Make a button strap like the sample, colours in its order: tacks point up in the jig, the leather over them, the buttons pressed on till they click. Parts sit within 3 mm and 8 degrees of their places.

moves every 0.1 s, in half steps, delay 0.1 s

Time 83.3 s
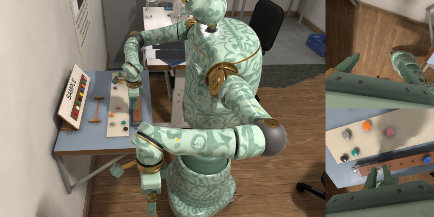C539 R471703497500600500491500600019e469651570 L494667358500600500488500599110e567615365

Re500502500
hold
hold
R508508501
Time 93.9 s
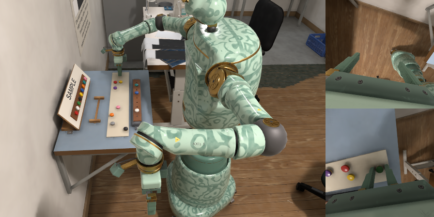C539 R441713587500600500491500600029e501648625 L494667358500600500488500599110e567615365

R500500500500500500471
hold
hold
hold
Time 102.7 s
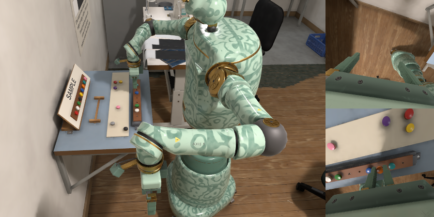C539 R467703541500600500491500600019e486650611 L494667358500600500488500599110e567615365

R512518504
R504516502
R500518500
R500518500
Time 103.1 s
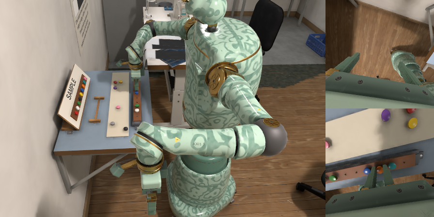C539 R469707542500600500491500600019e487652611 L494667358500600500488500599110e567615365

R502518500
R502524500
hold
hold
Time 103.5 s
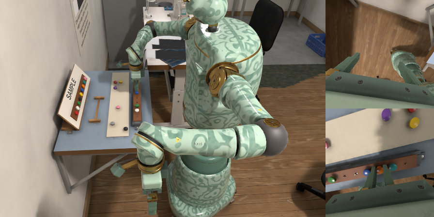C539 R469708542499600500491500600019e488653611 L495667358499600500488500599110e567615365

hold
hold
R502510502
R502502502500500498510
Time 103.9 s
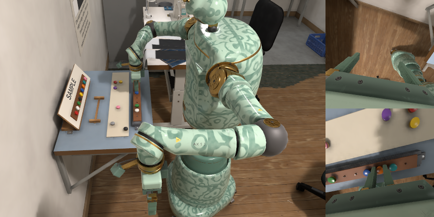C539 R469708542499600500491500600019e488653611 L495667358500600500488500599110e567615365

R502500500500500498506
hold
hold
R500496500
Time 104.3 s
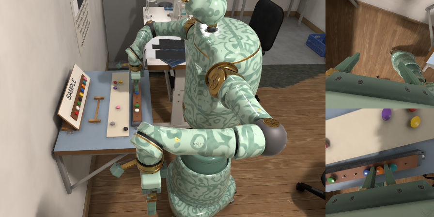C539 R469709542500600500491500600025e487653611 L494667358500600500488500599110e567615365

R498482502
R491468507e499488506
R464472526
R434488546500500500503
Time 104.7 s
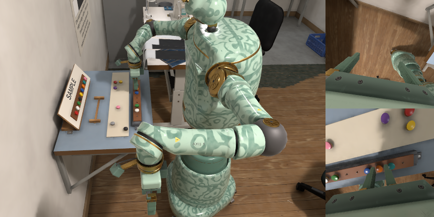C539 R467704543500600500491500600025e487651612 L494667358500600500488500599110e567615365

R414502559
R409510563
R411514563
R416512560
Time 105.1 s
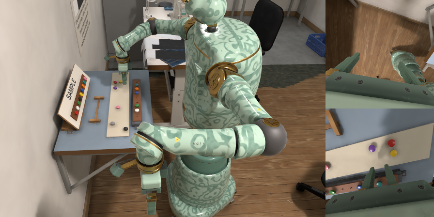C539 R450705555501600500491500600028e489650615 L494667358500600500488500599110e567615365

R434510546
R454508530
R478504515
R493500505
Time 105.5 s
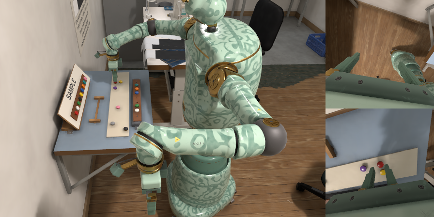C539 R437707564501600500491500600028e489651614 L494667358500600500488500599110e567615365

hold
hold
R500516500
R500530500
R502530500
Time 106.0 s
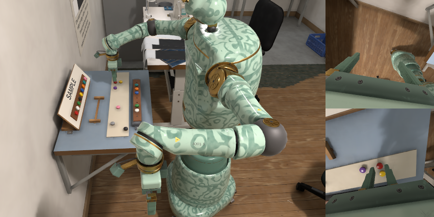C539 R437708564500600500491500600028e489651613 L494667358500600500488500599110e567615365

R500520500
R500510500
R500504500
hold
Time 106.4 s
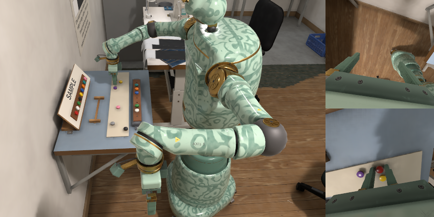C539 R437713564500600500491500600028e489653613 L494667358500600500488500599110e567615365

R502500500500500500472
R502498500
hold
hold
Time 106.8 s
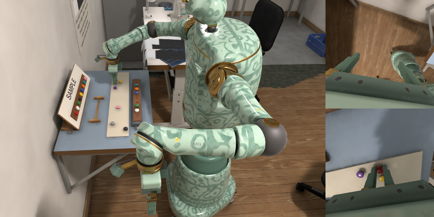C539 R437713564500600500491500600019e489653613 L494667358500600500488500599110e567615365

R500496500
R500478500
R502460496
R514448470
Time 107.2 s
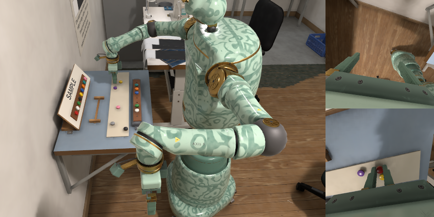C539 R437710564500600500491500600019e489653613 L494667358500600500488500599110e567615365

R528450439500500500500
R539468414
R547490405
R549500401
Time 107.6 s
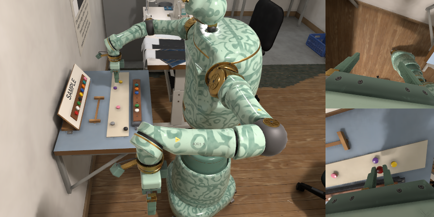C539 R443702550500600500491499600019e485649610 L494667358500600500488500599110e567615365

R547500401e465512443
R547500399
R547502399
R545500399
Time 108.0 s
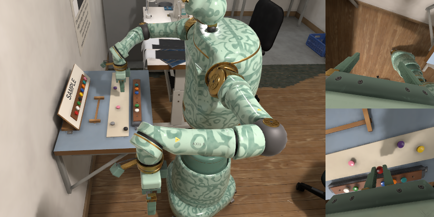C539 R453702529500600500491500600019e478651599 L494667358500600500488500599110e567615365

R547500399
R547500401500500500500e475506416
R547500401
R547500401
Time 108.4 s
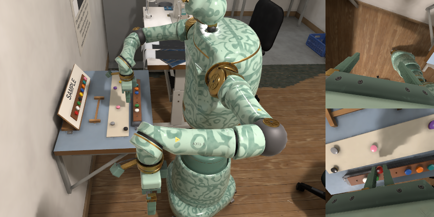C539 R463703508500600501491499600019e471651582 L494667358500600500488500599110e567615365

R545500405
R536500424
R525500447e501506448
R514498474
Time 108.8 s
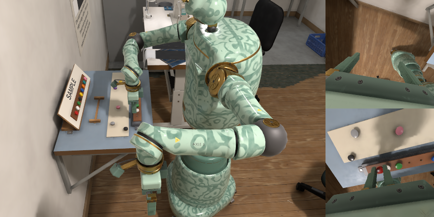C539 R471703490500600501491499600019e468650563 L494667358500600500488500599110e567615365

hold
R500498500
hold
R502502500
R508510501
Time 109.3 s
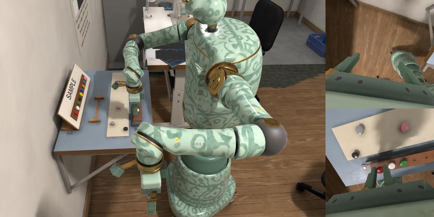C539 R472703487500600500491500600019e469651559 L494667358500600500488500599110e567615365

R514516502
R510518501
R504518501
R500518500
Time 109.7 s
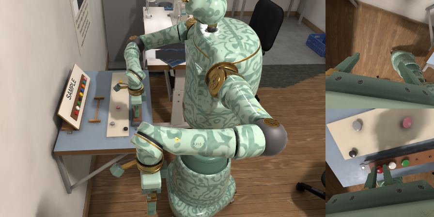C539 R474706488500600500491500600019e469653559 L494667358500600500488500599110e567615365

R500518500
R502518502
R502522502
R502524502
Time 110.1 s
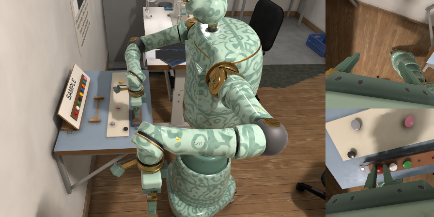C539 R474708487500600500491500600019e470654559 L495667358499600500488500599110e567615365

hold
hold
R502512502
R502502502500500500510
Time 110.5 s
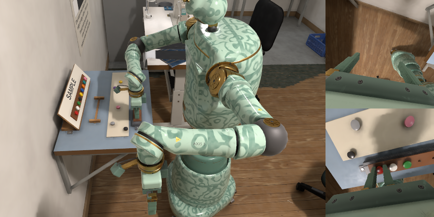C539 R474708487500600500491500600019e470655559 L495667358500600500488500599110e567615365

R502500502500500500506
hold
hold
R500496500
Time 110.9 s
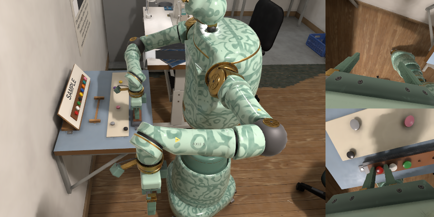C539 R474709488500600500491500600025e470654560 L494667358500600500488500599110e567615365

R500484500
R497472496
R483470474e498484471
R466478447500500500504e501492448
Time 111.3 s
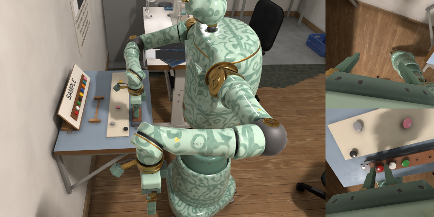C539 R473705487500600500491500600025e469652559 L494667358500600500488500599110e567615365

R456490432e507496430
R455500430e511500427
R463502443
R477504463
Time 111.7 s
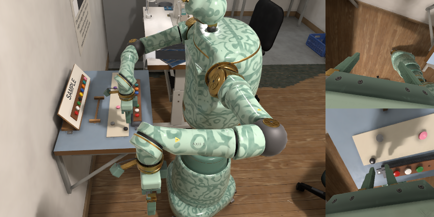C539 R464703473501600501491499600029e470651547 L494667358500600500488500599110e567615365

R488502482
hold
hold
hold
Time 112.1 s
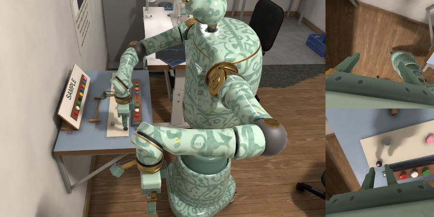C539 R462704470500600500491500600029e471651541 L494667358500600500488500599110e567615365

R500526500
R500550498
R502548498
R502528500
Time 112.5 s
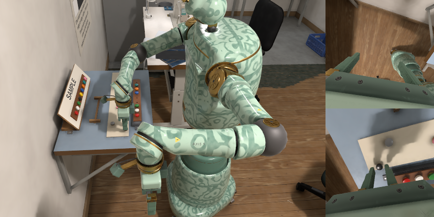C539 R462710469500600500491500600029e473654541 L494667358500600500488500599110e567615365

hold
hold
R500500500
R500500500500500500472
hold
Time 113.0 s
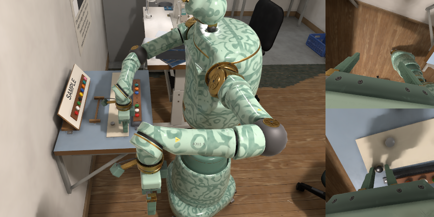C539 R462713470500600500491500600029e473657541 L494667358500600500488500599110e567615365

hold
hold
R500490500
R500472500
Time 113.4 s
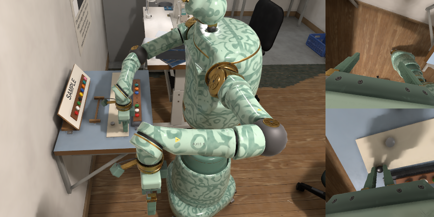C539 R462713469500600500491500600019e473657541 L494667358500600500488500599110e567615365

R504456517
R508448545
R512458576
R516478595e484492593
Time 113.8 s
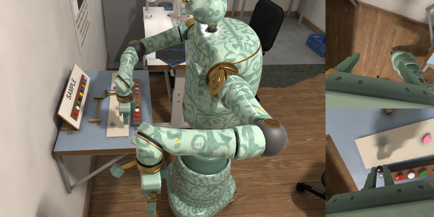C539 R463703475499600499491501600019e471652545 L494667358500600500488500599110e567615365

R519496603e493504600
R519502605e501504603
R518502607e507500602
R519502605e513500601
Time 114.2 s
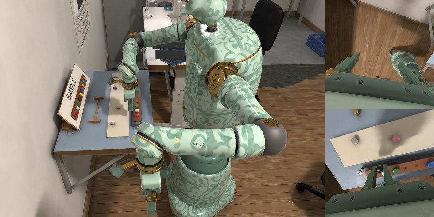C539 R466702496499600499491501600019e469651566 L494667358500600500488500599110e567615365

R516502593e519502589
R513502570e518498567
R508502543e511498540
hold
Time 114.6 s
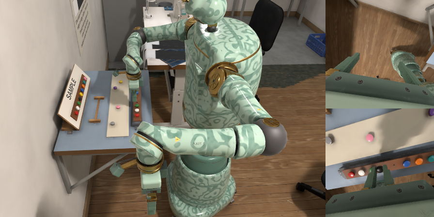C539 R469703513499600500491500600019e472651584 L494667358500600500488500599110e567615365

R501500504
hold
hold
R508508501
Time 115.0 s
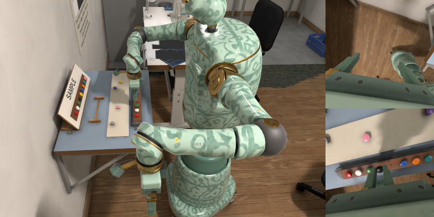C539 R469703514500600500491500600019e472651586 L494667358500600500488500599110e567615365

R516518502
R514522504
R506518503
R500516500
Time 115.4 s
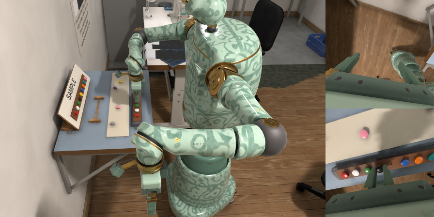C539 R472706515500600500491500600019e473653587 L494667358500600500488500599110e567615365

R500518500
R502518500
R502524500
R502526500
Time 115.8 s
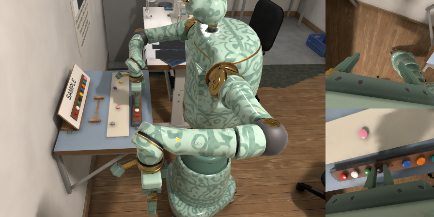C539 R471708515499600500491500600019e474655587 L495667358499600500488500599110e567615365

hold
hold
hold
R502510502
R502502502500500498510
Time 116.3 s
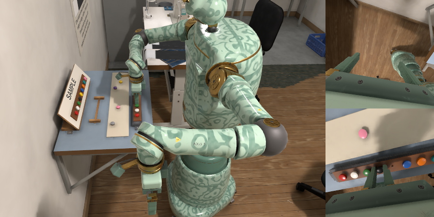C539 R471708515499600500491500600019e474655587 L495667358500600500488500599110e567615365

R502500500500500498506
R500496500
R500482500
R494470499
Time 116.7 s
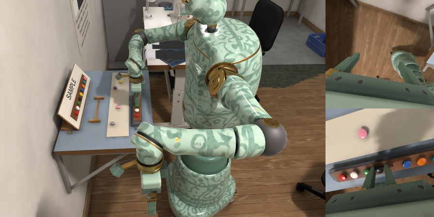C539 R471708515500600500491500600025e474655587 L494667358500600500488500599110e567615365

R465474489
R432486479500500500503e491498473
R413502473
R411514472
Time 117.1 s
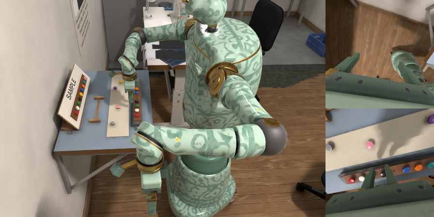C539 R462704512500600500491500600028e472652584 L494667358500600500488500599110e567615365

R430516479
R453510486
R476504495
R492502499
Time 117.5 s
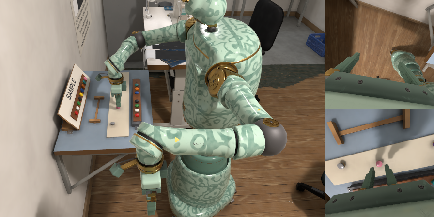C539 R449706508501600500491500600028e471654577 L494667358500600500488500599110e567615365

hold
hold
R500514500
R500530500
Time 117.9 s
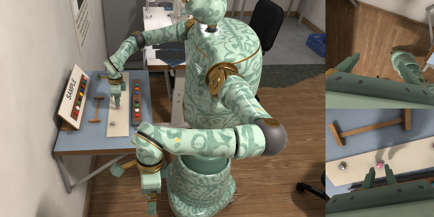C539 R448707508500600500491500600028e471654576 L494667358500600500488500599110e567615365

R500532500
R500522502
R502510500
hold
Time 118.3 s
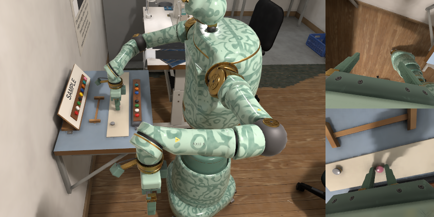C539 R448713508500600500491500600028e472657576 L494667358500600500488500599110e567615365

hold
R500500500500500500472
hold
hold
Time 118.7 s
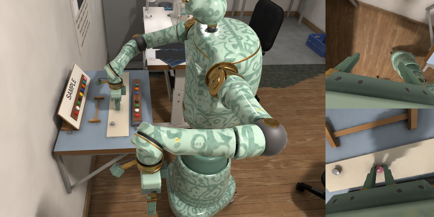C539 R448713508500600500491500600019e472658576 L494667358500600500488500599110e567615365

hold
R502496500
R502480502
R501464506
R509452527
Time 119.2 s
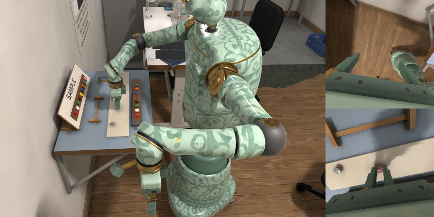C539 R448710508500600500491500600019e472657576 L494667358500600500488500599110e567615365

R517450553e505474555
R526466578e518484577
R530486593
R534498597
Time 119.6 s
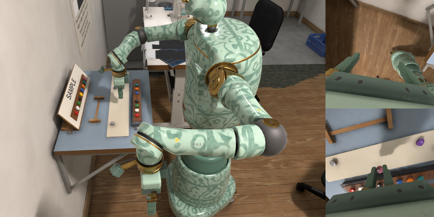C539 R452702520499600500491500600019e473652587 L494667358500600500488500599110e567615365

R536502599
R536502599
R534502597
R534502597
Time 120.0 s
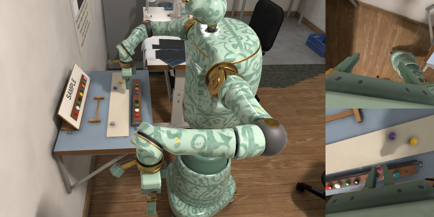C539 R459702540499600500491500600019e482650606 L494667358500600500488500599110e567615365

R532502593
R525502574
R518502551
R509500525
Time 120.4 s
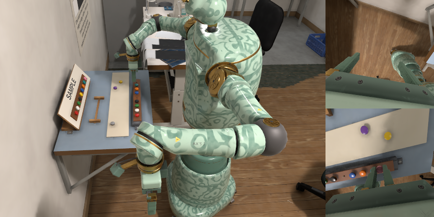C539 R465703558499600500491500600019e496647621 L495667358500600500488500599110e567615365

hold
hold
hold
R508510501
R514520502
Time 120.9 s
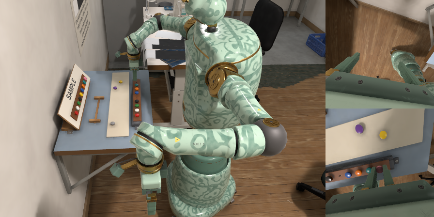C539 R466703559500600501491499600019e498646624 L494667358500600500488500599110e567615365

R512522504
R504518501
R502518500
R500518500
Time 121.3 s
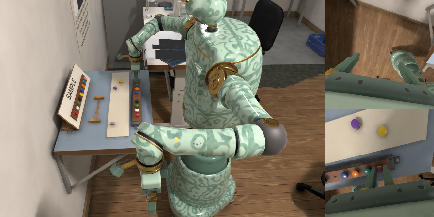C539 R467707560500600501491499600019e500648624 L494667358500600500488500599110e567615365

R500518500
R500526500
R502526502
R502524502498502498500
